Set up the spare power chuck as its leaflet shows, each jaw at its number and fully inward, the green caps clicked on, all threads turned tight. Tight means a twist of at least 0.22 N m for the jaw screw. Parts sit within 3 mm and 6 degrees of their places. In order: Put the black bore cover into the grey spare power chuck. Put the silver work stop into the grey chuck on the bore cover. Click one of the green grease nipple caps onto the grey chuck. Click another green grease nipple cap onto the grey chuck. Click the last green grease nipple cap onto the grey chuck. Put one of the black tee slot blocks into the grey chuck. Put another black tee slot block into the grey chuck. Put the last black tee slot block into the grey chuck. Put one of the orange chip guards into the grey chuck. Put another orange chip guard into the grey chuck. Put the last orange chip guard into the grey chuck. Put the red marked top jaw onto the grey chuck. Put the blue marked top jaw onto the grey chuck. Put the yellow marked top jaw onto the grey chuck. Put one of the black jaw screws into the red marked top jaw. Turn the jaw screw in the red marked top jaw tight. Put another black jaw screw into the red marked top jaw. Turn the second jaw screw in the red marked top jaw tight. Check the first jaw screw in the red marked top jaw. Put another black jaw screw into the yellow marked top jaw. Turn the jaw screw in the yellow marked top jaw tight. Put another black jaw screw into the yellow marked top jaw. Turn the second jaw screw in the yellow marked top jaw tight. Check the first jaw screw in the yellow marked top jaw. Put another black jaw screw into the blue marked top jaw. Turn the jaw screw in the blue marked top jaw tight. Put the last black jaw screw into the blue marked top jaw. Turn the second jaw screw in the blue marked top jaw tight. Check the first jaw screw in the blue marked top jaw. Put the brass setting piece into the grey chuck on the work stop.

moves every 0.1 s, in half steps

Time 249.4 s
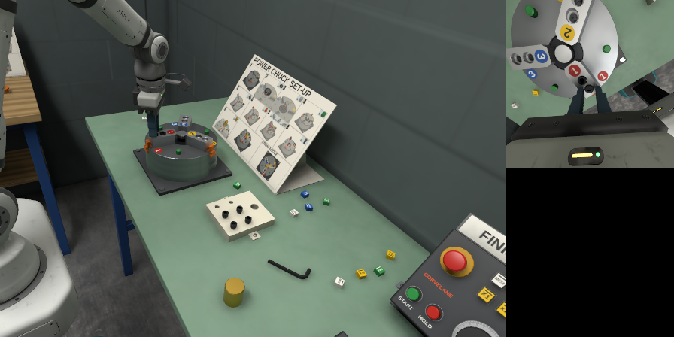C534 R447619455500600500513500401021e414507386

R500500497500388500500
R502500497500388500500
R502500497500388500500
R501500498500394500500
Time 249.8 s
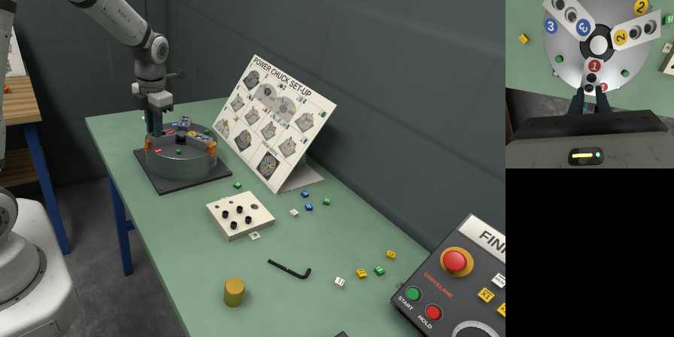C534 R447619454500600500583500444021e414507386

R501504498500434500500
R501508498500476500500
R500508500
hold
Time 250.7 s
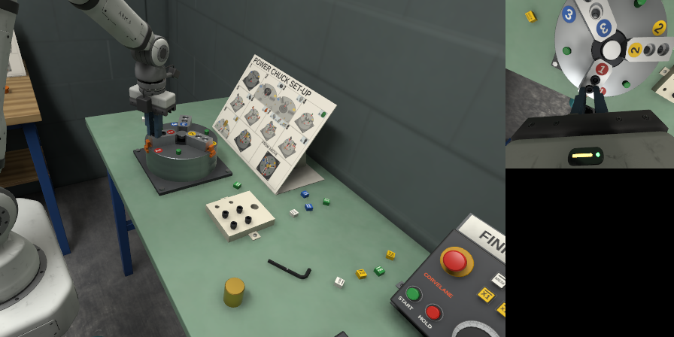C534 R447620454500600500592500460014e415507386

R501500498500502500500
R500500500500514500500
R500500500500528500500
R500500500500526500500
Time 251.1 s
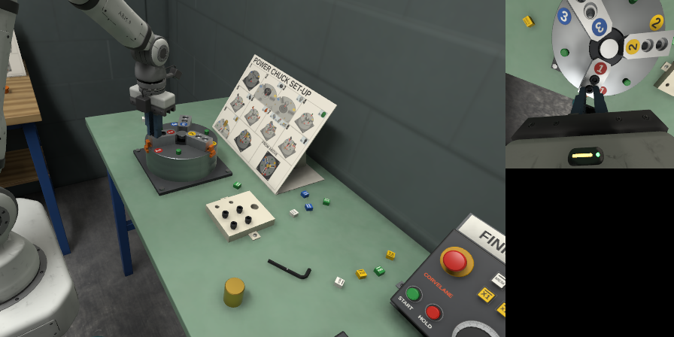C534 R447620454500600500588500452013e415507386

R500500500500498500500
hold
hold
hold
hold
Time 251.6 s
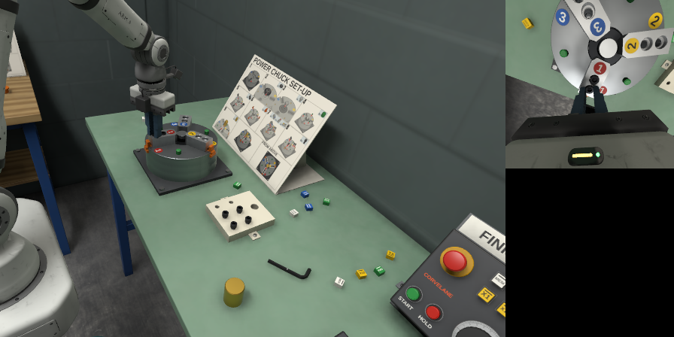C534 R447620455500600500588500452013e415507386

R500500500500514500500
R500498500500524500500
R500498500500520500500
hold
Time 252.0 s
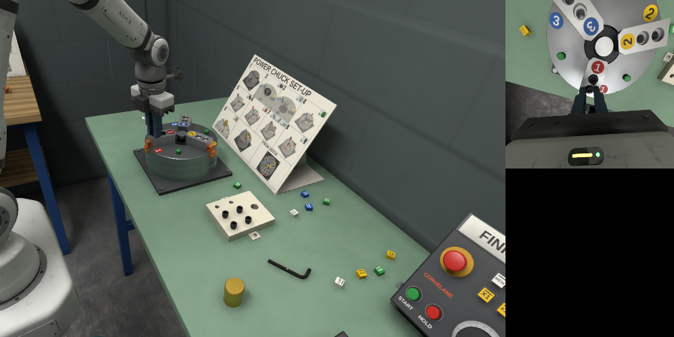C534 R447620455500600500582500443013e415507386

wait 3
R501498498
hold
hold
R501498498500512500500
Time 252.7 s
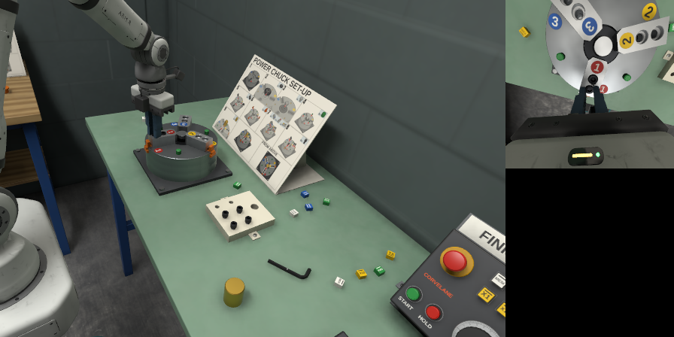C534 R447620455500600500581500442014e415507386

R501498498500522500500
R501498498500518500500
hold
hold
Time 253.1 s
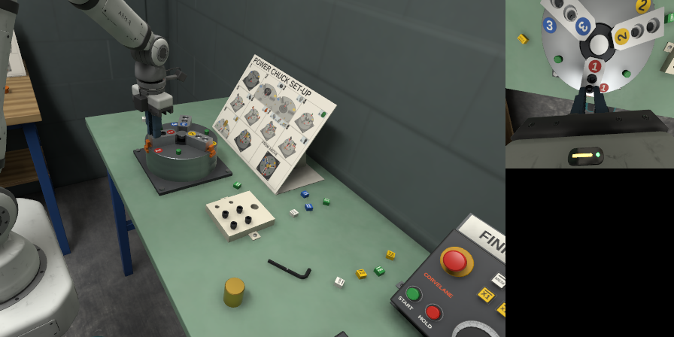C534 R447620455499600500576500435014e415507386

R501498498501502498510
R501498498501502498507
R501498498500502500500
hold
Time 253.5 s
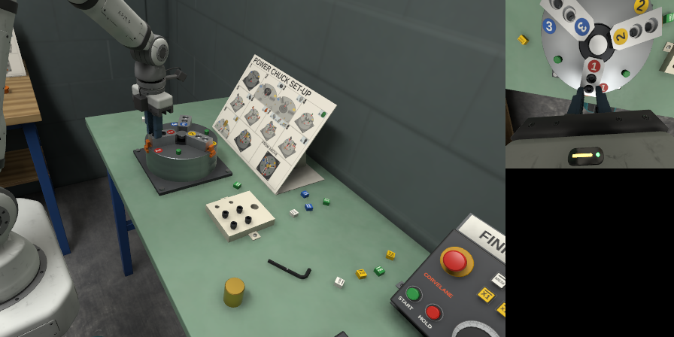C534 R447620454500600500576500435021e415507386

R500498500
R500492500
R503488502
R522492517500496500500
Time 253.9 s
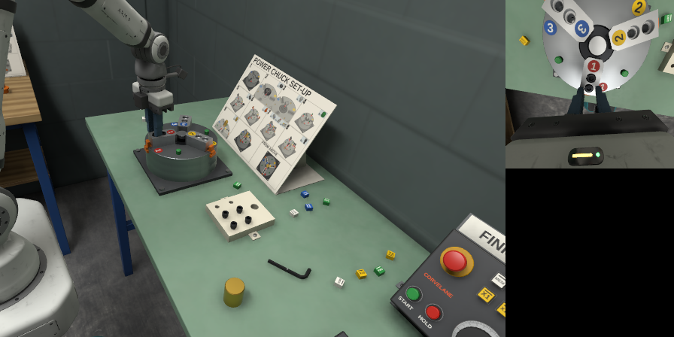C534 R448618455500600500576500435021e414507386

R539498528500492500500
R531504522500492500500
R509504507
R498504499
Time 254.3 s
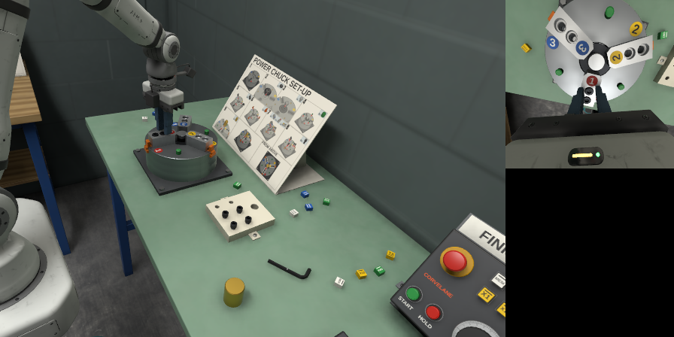C534 R452619459500600500578500438021e418509389

R498508499
hold
R500502500
hold
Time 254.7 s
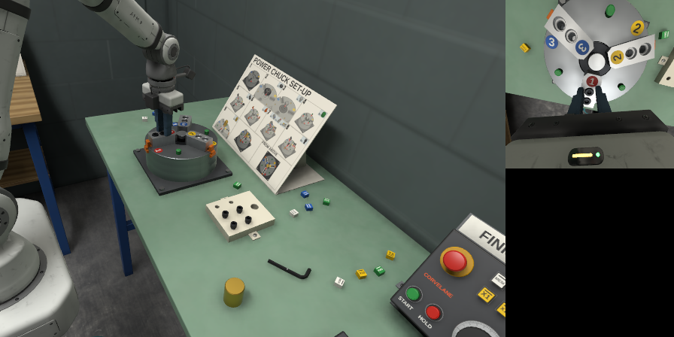C534 R453620459500600500578500438021e418509390

hold
hold
hold
R500500500500500500479
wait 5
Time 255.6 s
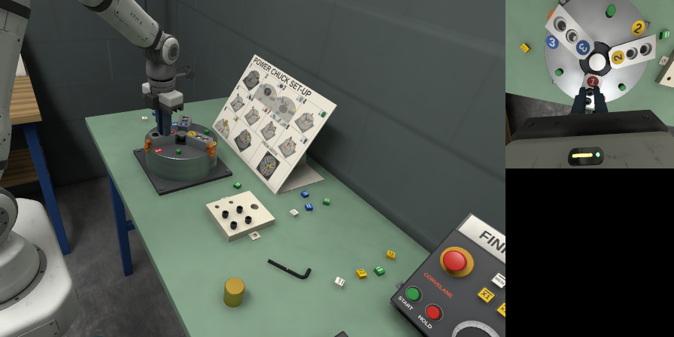C534 R452620459500600500578501438014e418509390

hold
hold
R501500498500506500500
R501500498500516500500
R501500498500524500500
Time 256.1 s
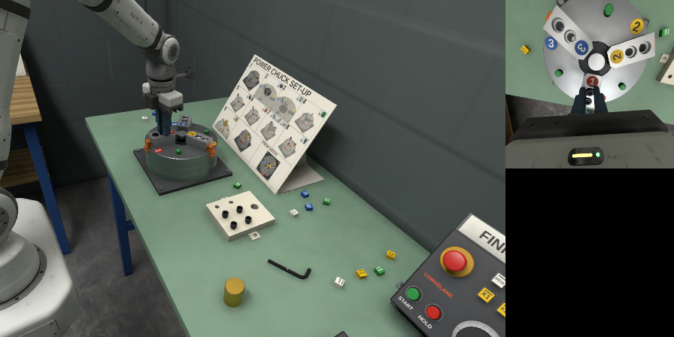C534 R452620459500600501575501434013e418509390

R501500498498528499500
R501500498498522499500
R503500500500512500500
hold
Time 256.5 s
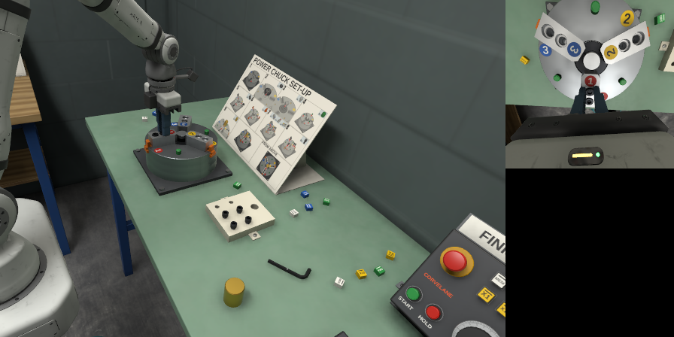C534 R452620459500600500566500425014e418509390

hold
R500500500500500500500
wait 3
R500500500500500500510
R500500500500500500508
hold
